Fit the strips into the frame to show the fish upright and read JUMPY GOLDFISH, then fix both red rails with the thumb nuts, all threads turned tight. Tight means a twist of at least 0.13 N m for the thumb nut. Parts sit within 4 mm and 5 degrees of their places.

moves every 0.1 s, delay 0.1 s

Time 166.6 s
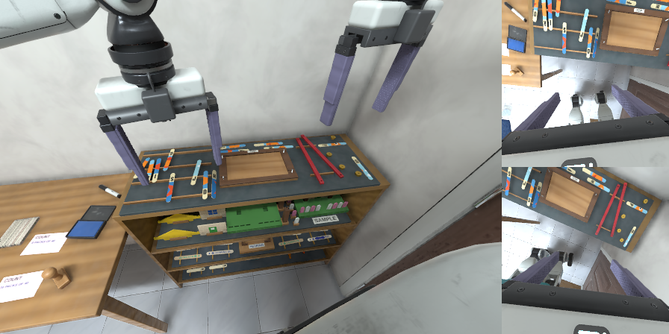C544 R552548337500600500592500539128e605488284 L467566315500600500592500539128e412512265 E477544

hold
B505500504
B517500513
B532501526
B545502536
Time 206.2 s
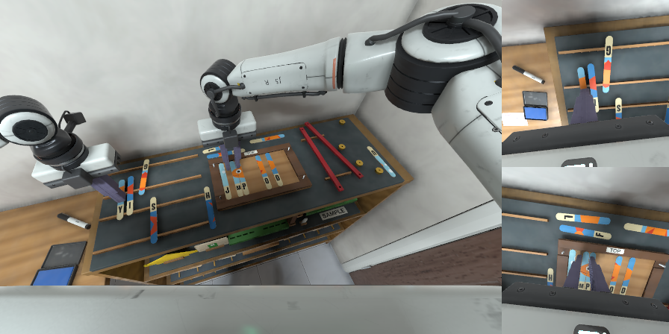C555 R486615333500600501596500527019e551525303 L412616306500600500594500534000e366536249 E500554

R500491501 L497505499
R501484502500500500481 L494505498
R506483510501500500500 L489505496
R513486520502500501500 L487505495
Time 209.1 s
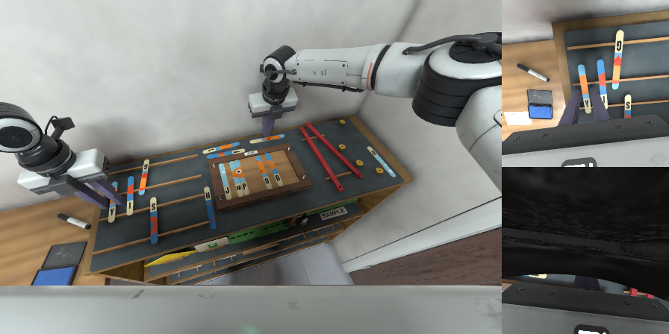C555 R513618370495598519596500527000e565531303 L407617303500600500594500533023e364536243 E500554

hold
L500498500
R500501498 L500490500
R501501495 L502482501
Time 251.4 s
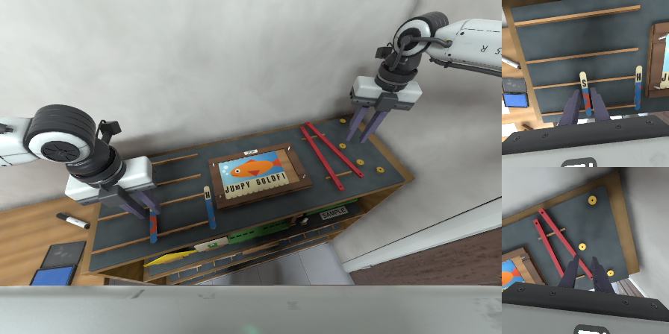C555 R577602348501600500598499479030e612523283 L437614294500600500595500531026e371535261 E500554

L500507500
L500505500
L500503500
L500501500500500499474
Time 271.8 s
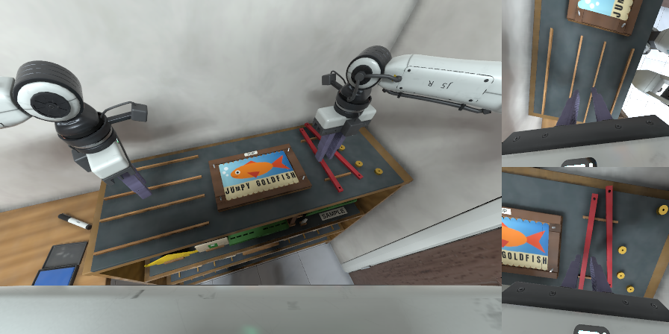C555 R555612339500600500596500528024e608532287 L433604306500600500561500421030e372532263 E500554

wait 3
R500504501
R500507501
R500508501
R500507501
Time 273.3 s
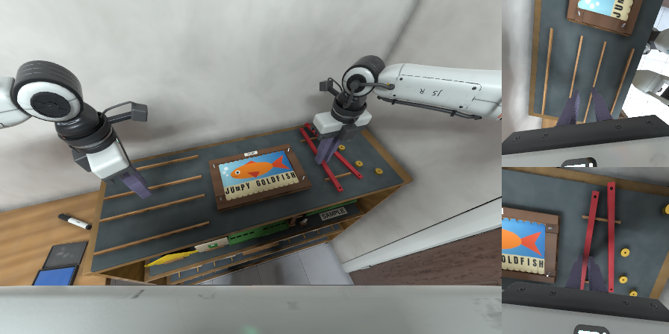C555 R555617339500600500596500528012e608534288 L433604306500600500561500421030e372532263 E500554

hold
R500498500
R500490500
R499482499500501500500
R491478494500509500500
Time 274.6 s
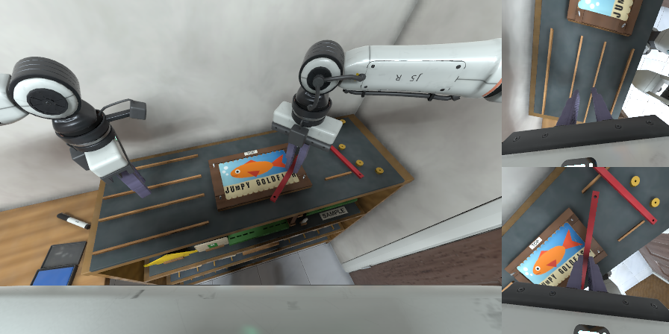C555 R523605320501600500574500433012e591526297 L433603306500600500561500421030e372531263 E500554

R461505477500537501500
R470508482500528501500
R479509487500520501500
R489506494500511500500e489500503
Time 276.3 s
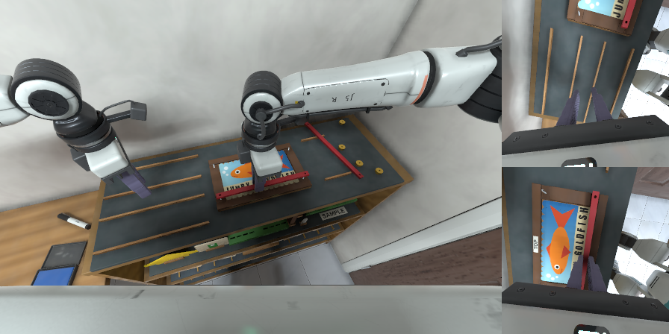C555 R505611313500600500528500404012e577529302 L433603306500600500561500421030e372532263 E500554

R500506500
R500506500
R500505500
R500504500
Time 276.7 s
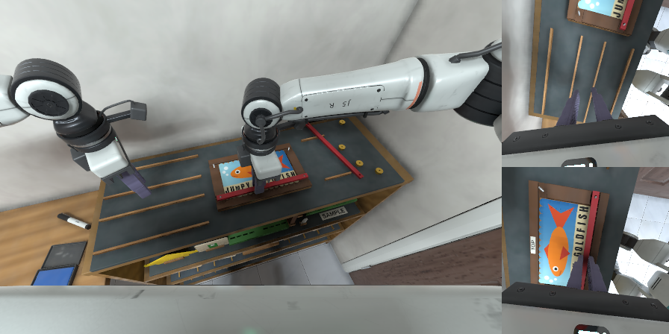C555 R505614313500600500528500404012e577530302 L433603306500600500561500421030e372532263 E500554

R500504500
hold
R500501500500500500510
R500501500500500500507
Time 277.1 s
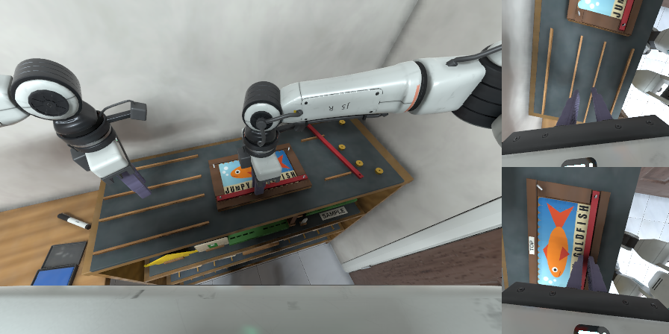C555 R505615313500600500528500404012e577531302 L433603306500600500561500421030e372532263 E500554

hold
hold
R500500499
R500493500
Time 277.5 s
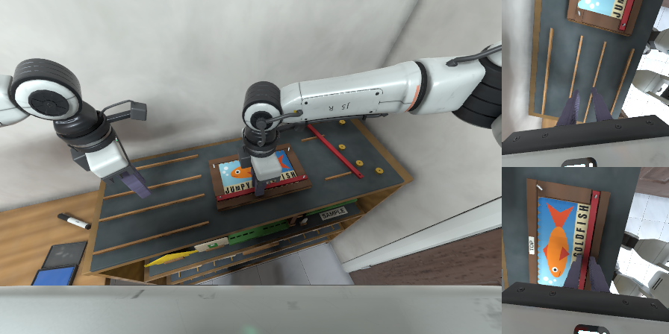C555 R505615313500600500528500404019e577531302 L433603306500600500561500421030e372532263 E500554

R502485501500501500504
R510484507500507500500
R519487514500513500500
R531491524501520500500
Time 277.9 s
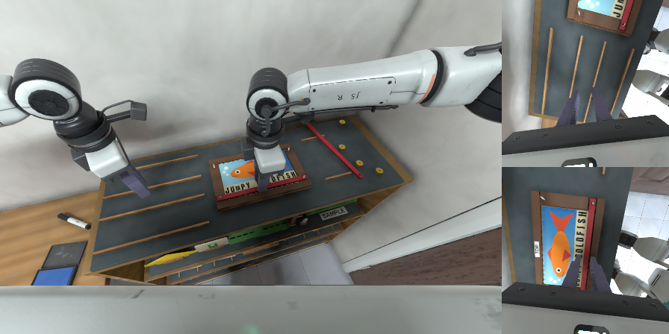C555 R509609316500600500518500402023e581528300 L433603306500600500561500421030e372532263 E500554

R541494530501526501500
R546496533501529501500
R548497535501531501500e528497487
R548499536500532501500e523496488
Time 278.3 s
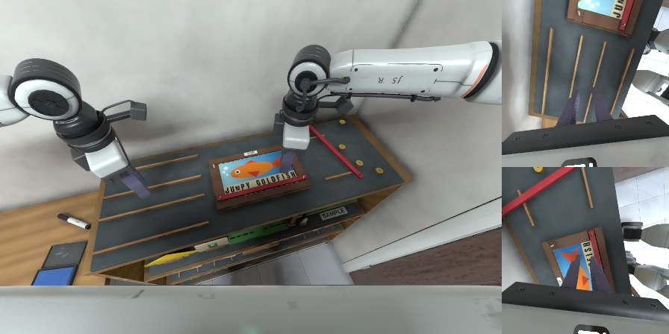C555 R526607328499600502481501402023e592527296 L433603306500600500561500421030e372532263 E500554

R548500536500531501500e520501489
R549501535501531500500
R548502534501531501500
R543504532501528501500
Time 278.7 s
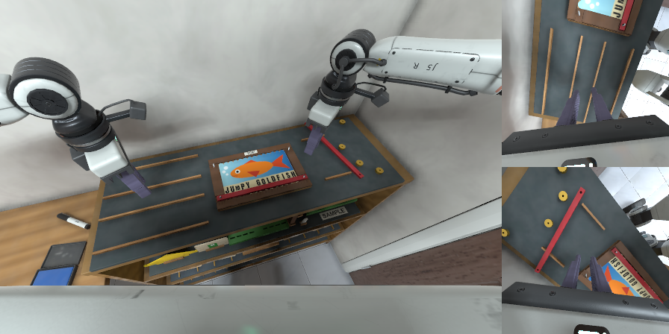C555 R547606344498600502437501423023e601527291 L433603306500600500561500421030e372532263 E500554

R538506528501524501500
R529511521501518500500
R520515515501513500500
R510511508501507500500
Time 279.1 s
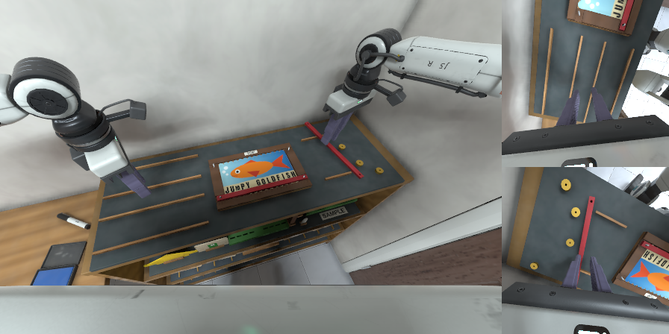C555 R562610355497600504415499448023e604530290 L433603306500600500561500421030e372531263 E500554

R503504502
hold
hold
hold
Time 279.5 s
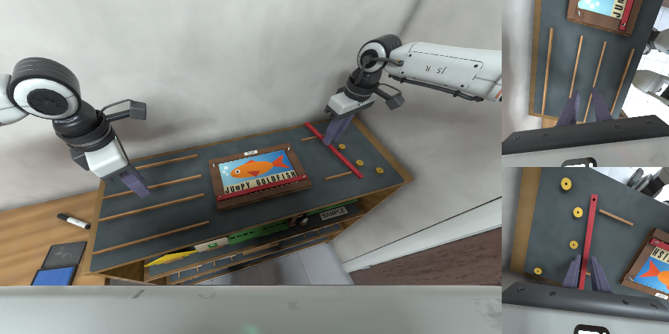C555 R564612356497600504413500451023e604532290 L433603306500600500561500421030e372532263 E500554

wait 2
R500503501
R500506501500499500500
R499507500
R499507500
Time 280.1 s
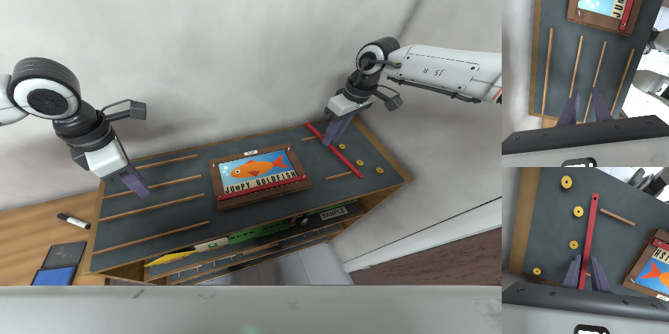C555 R564614356497600504413500450023e604532290 L433603306500600500561500421030e372531263 E500554

R500506500
R501504500
R500502500
R500501500500500500477
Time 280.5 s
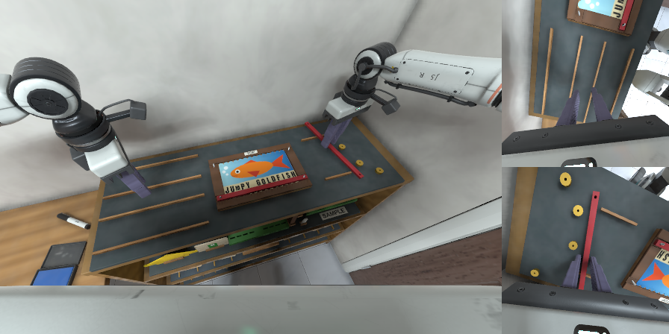C555 R564616356497600504413500450023e604533290 L433603306500600500561500421030e372531263 E500554

hold
hold
hold
hold
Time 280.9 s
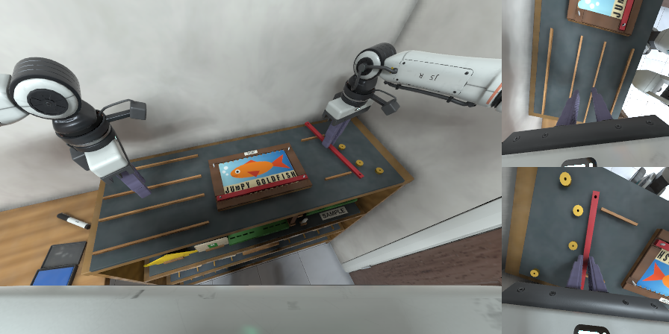C555 R564616356497600504413500450012e604533290 L433603306500600500561500421030e372531263 E500554

hold
R500498500
R500490500
R498481500500499500500
R489478497499494499500
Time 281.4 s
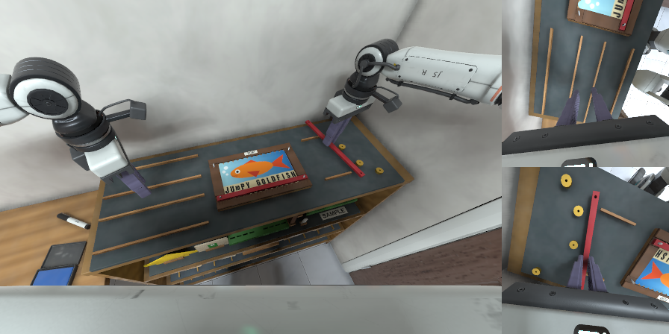C555 R564613356497600504413500450012e604533290 L433603306500600500561500421030e372532263 E500554

R478479493499487499500
R465485489500480499500
R456492486500475499500e483492510
R449496485499471498500
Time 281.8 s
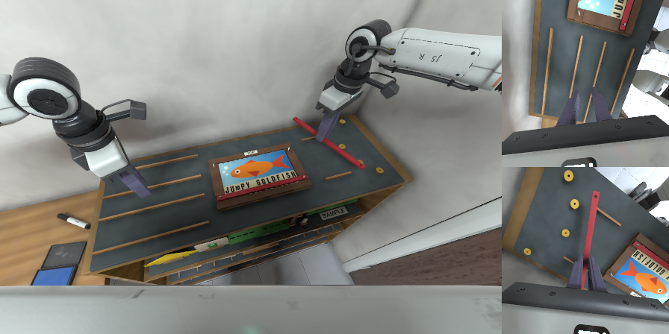C555 R552605353498600504427501431012e601529292 L433603306500600500561500421030e372532263 E500554

R447498484499469499500
R446499483499469499500
R447500483499469499500
R446501484499469500500
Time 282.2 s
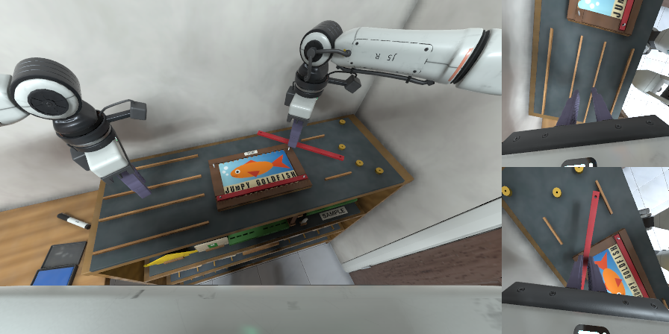C555 R526605344500600501473501404012e586527299 L433603306500600500561500421030e372532263 E500554

R447502484499470500500
R452503485500472500500
R458505487500476500500
R467507491499481500500
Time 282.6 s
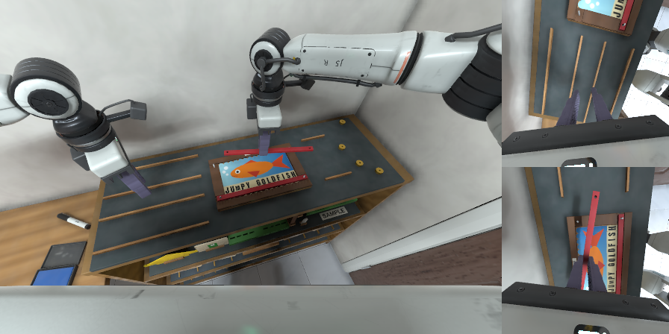C555 R504606338500600500515500401012e570529303 L433603306500600500561500421030e372532263 E500554

R477509493499487500500
R489506496500493501500
R497502499
hold
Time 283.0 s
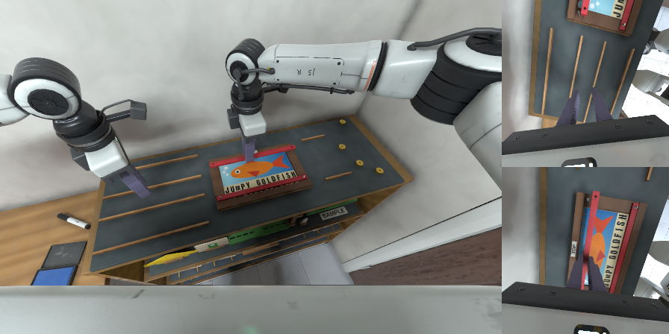C555 R498609336500600500528500404012e565531303 L433603306500600500561500421030e372532263 E500554

hold
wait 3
R498500507
R497500513
R498502509
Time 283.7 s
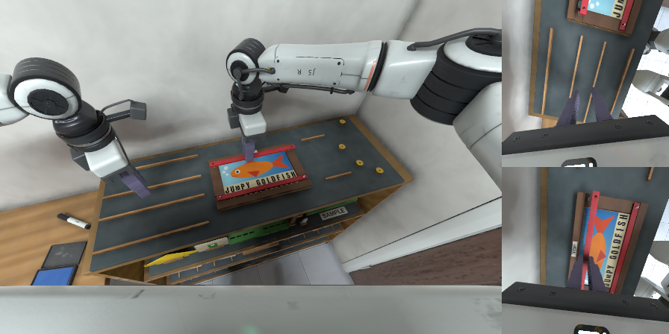C555 R498609337499600500528500404012e564531303 L433603306500600500561500421030e372532263 E500554

R499505503
R500506500
R500507499
R500507500
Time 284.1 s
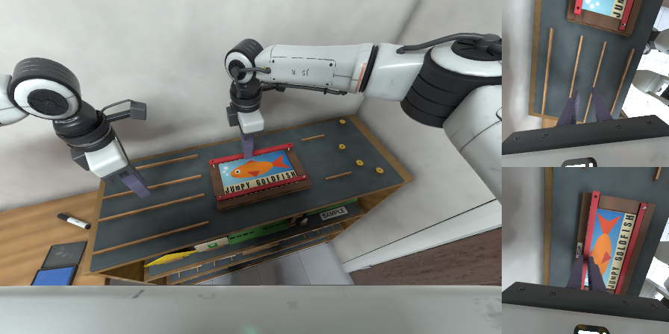C555 R497611339499600500528500404012e562533304 L433603306500600500561500421030e372532263 E500554

R500506500
R500505500
R500505500
R500504500
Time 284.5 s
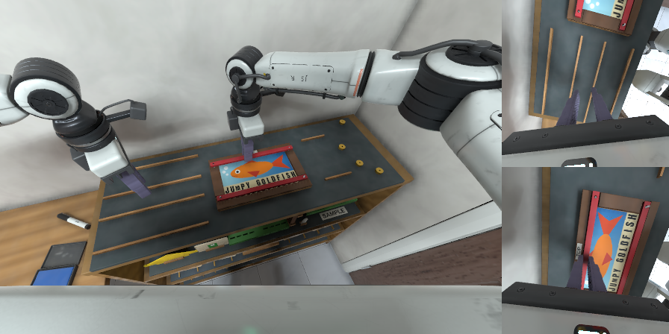C555 R497613339499600500528500404012e562534304 L433603306500600500561500421030e372532263 E500554

R500503500
R500502500
R500501500500500500510
R500501500500500500507
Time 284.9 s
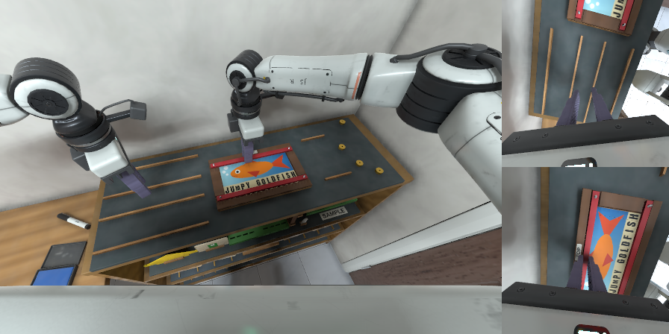C555 R497615339500600500528500404012e562535304 L433603306500600500561500421030e372532263 E500554

hold
hold
hold
hold
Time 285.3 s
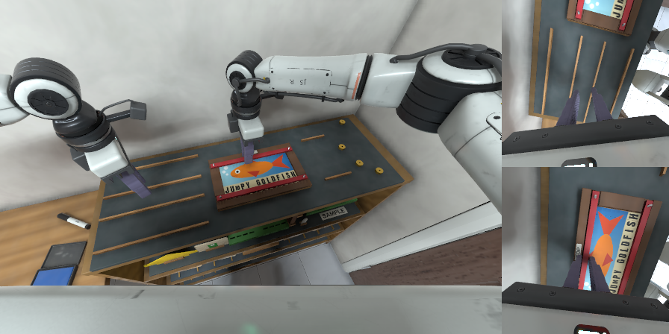C555 R497615339500600500528500404019e562535304 L433603306500600500561500421030e372532263 E500554

R500499500
R500493500
R501486501500500500512
R510484506501497500500
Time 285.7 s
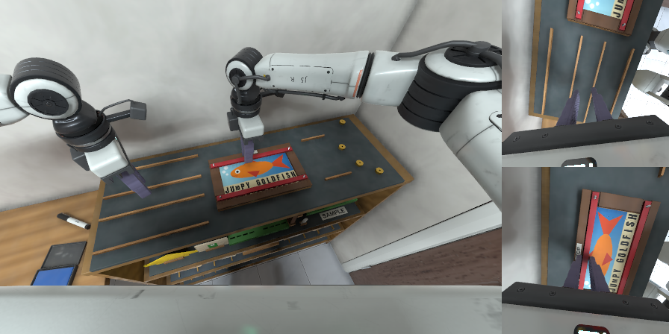C555 R497612339500600500528500404019e563533304 L433603306500600500561500421030e372532263 E500554

R521487511502493499500
R535492517502488499500
R544495522503485499500
R550496526504483498500e532493494
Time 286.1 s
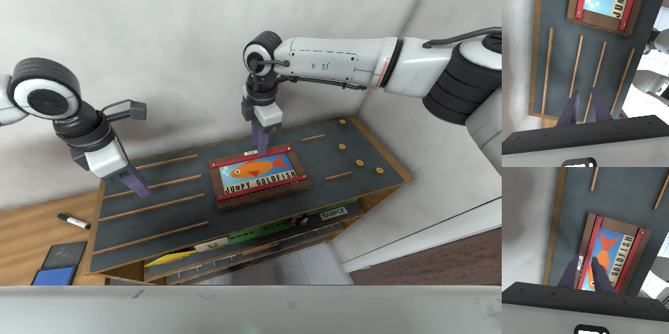C555 R509608345500600503540502409031e569531303 L433603306500600500561500421030e372532263 E500554

R552496527504482497500
R552497526504482497500
R553499527504482497500
R553499527504482497500
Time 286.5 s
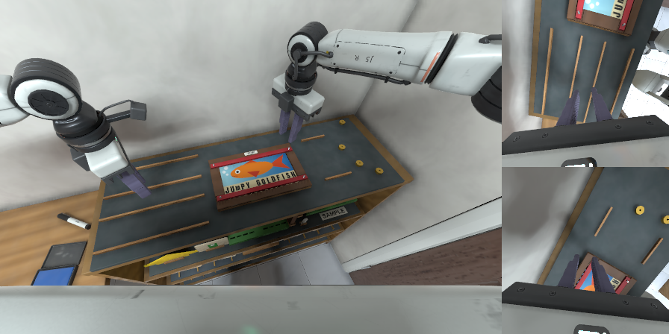C555 R532606357502600510564506423031e583529300 L433603306500600500561500421030e372532263 E500554

R552500526503482496500
R552501527504482496500
R552501527504482496500
R553502527503482495500
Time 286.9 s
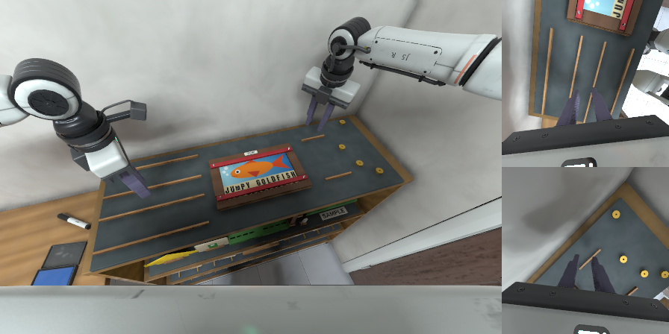C555 R558606370504599516584506447031e594531296 L433603306500600500561500421030e372532263 E500554

R551503527504482495500
R547503524504484495500
R541504521503486496500
R532510516502489496500
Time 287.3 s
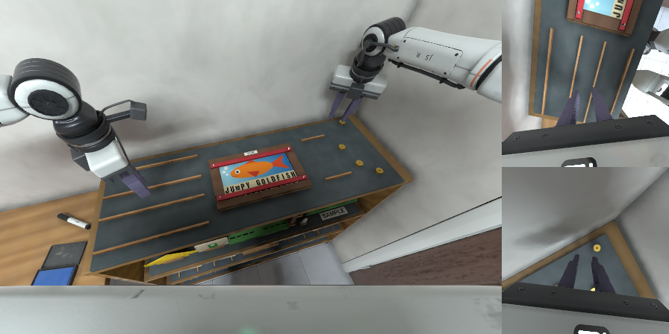C555 R577608380505598522594502467031e596533295 L433603306500600500561500421030e372532263 E500554

R522515512502492497500
R511511506
R503503502
hold
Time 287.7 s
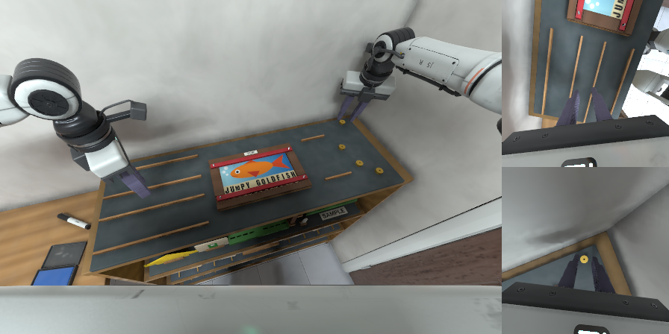C555 R585612384506597524597500476031e595536295 L433603306500600500561500421030e372532263 E500554

hold
hold
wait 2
R499504500
R499509500500499500500
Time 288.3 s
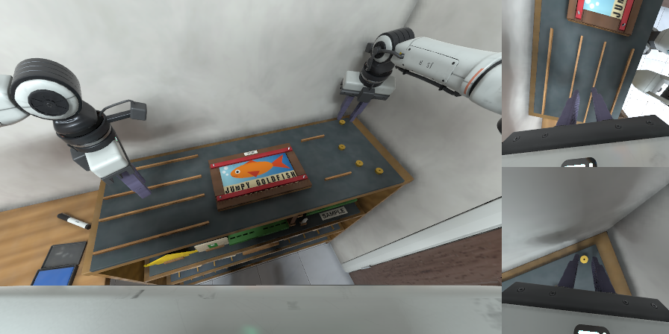C555 R585612384506597524597500476031e595537295 L433603306500600500561500421030e372532263 E500554

R499511500
R499510500
R499507500
R500505500
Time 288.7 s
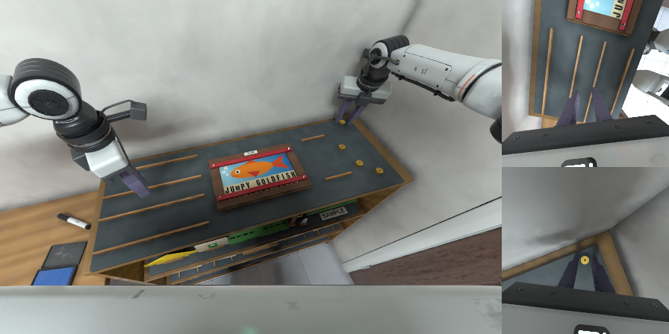C555 R584616384506597524597500477031e595538295 L433603306500600500561500421030e372532263 E500554

hold
R500501500500500500469
hold
hold
hold
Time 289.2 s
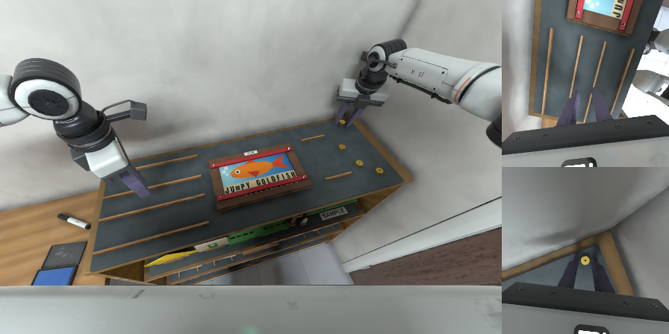C555 R584618384506597524597500477031e594539296 L433603306500600500561500421030e372532263 E500554

hold
hold
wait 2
R500499500
R500491500
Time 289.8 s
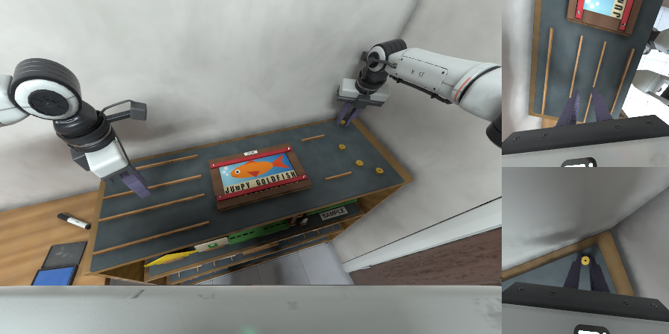C555 R584618384506597524597500477019e594539295 L433603306500600500561500421030e372532263 E500554

R498481500
R489478495
R476480490
R462487484
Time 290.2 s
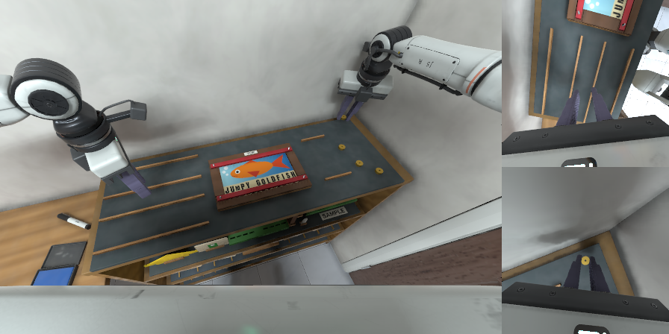C555 R581610383506597524597500477019e596536295 L433603306500600500561500421030e372532263 E500554

R452493479e499489501
R445497476e494488503
R441498475e489492505
R441498475
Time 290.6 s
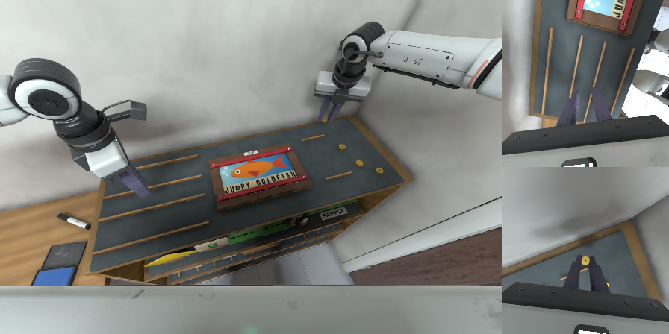C555 R556607372506597525597500476019e595529295 L433603306500600500561500421030e372532263 E500554

R441498475
R441498475
R442499475
R441500475
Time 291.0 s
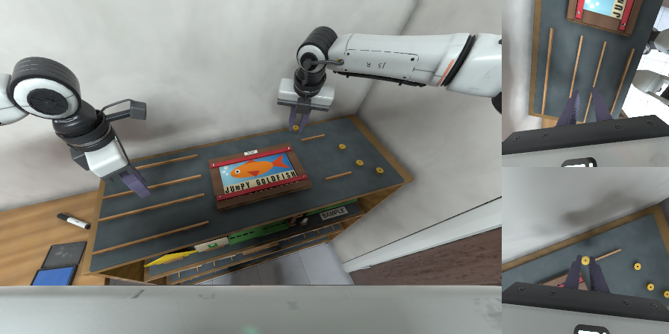C555 R530606361506597524597500476019e584528300 L433603306500600500561500421030e372531263 E500554

R441501475
R441502475
R442502475
R442503475
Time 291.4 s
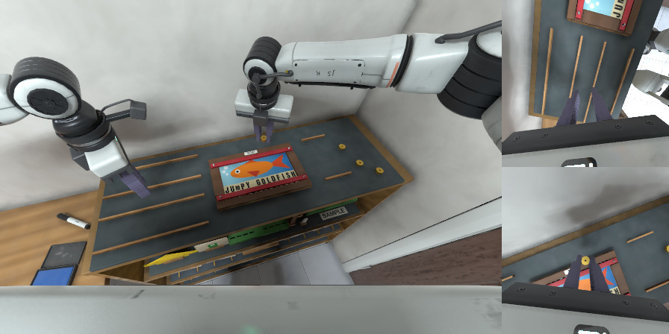C555 R507606351506597524597499476019e572528303 L433603306500600500561500421030e372531263 E500554

R442503475
R447503477
R454504481
R465505485
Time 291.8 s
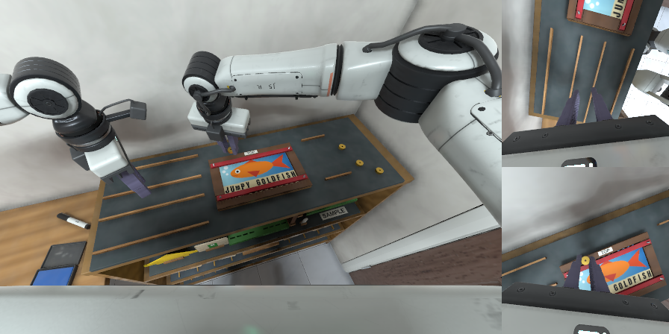C555 R480608340507597524597499476019e547530302 L433603306500600500561500421030e372531263 E500554

R476505489
R488503495
R496501499
hold
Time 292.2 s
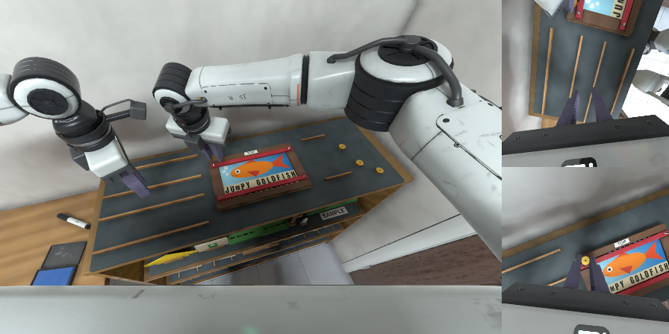C555 R473610337506597524597500476019e541531301 L433603306500600500561500421030e372531263 E500554

hold
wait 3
R498500492
R496500485
R497501489
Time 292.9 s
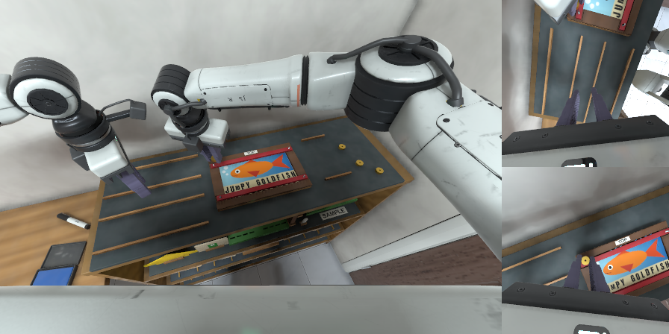C555 R473610334506597524597500477019e541531301 L433603306500600500561500421030e372531263 E500554

R499502497
R500503500
R500504500
R500504500
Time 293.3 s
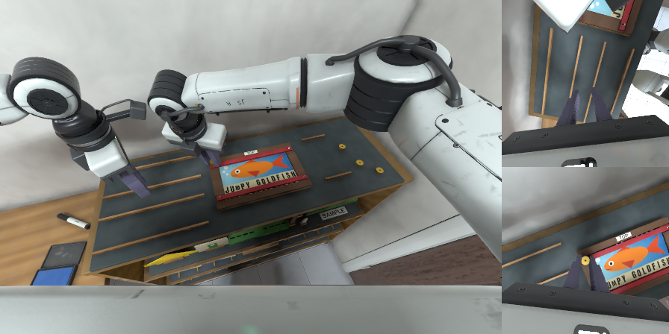C555 R472610333506597524597500477019e541531301 L433603306500600500561500421030e372532263 E500554

R500506500
hold
R500507500
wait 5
R500503500
R500498500
R500493500
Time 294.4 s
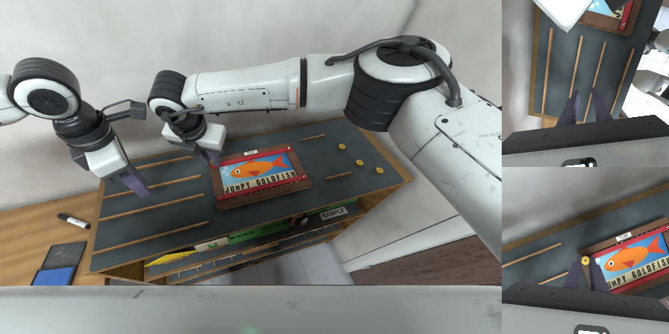C555 R472610332506597524597500477019e541531301 L433603306500600500561500421030e372531263 E500554

R500489500
R500492500
R500498500
hold
